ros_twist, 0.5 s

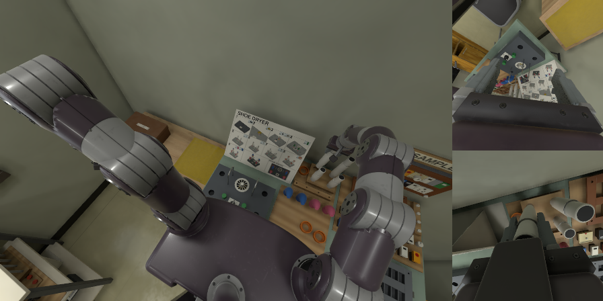R 647 -225 212, 27 -2 -96, -7 -100 0, 35. L 145 436 353, 25 -37 -90, 82 57 -1, 94. Base. Camera 5 32 969, 47 24 -85, 45 -89 0

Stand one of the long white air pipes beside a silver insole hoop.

right_twist: {linear: {x: -0.091, y: 0.100, z: 0.179}, angular: {x: 0.00, y: 0.00, z: 0.18}}
right_gripper: {position: 0.025}
left_twist: {linear: {x: 0.000, y: 0.000, z: 0.000}, angular: {x: 0.00, y: 0.00, z: 0.00}}
left_gripper: {position: 0.094}
cmd_vel: {linear: {x: 0.000, y: 0.000}, angular: {z: 0.000}}
